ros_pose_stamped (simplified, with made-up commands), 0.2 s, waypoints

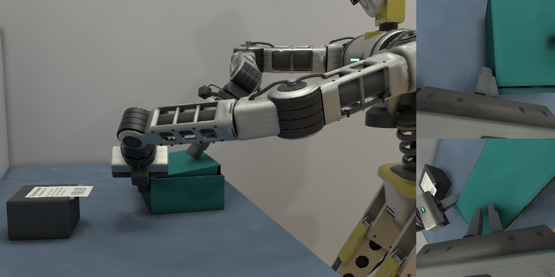R 485 56 116, 57 16 -81, -36 -84 -41, 14. L 592 140 56, 6 -70 -71, -100 -8 0, 0. Base. Camera 431 1190 329, 2 -99 -16, -100 -2 0
right_pose: {position: {x: 0.4854, y: 0.0562, z: 0.1159}, orientation: {x: -0.920, y: 0.239, z: -0.268, w: 0.155}}
right_gripper: {position: 0.0138}
left_pose: {position: {x: 0.5924, y: 0.1404, z: 0.0560}, orientation: {x: 0.680, y: -0.626, z: 0.283, w: 0.258}}
left_gripper: {position: 0.0000}
base: {forward: 0.0000, left: 0.0000, turn_left: 0.000}

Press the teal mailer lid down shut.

right_pose: {position: {x: 0.4840, y: 0.0552, z: 0.0962}, orientation: {x: -0.920, y: 0.239, z: -0.268, w: 0.156}}
left_pose: {position: {x: 0.5927, y: 0.1406, z: 0.0564}, orientation: {x: 0.680, y: -0.626, z: 0.282, w: 0.258}}
left_gripper: {position: 0.0002}
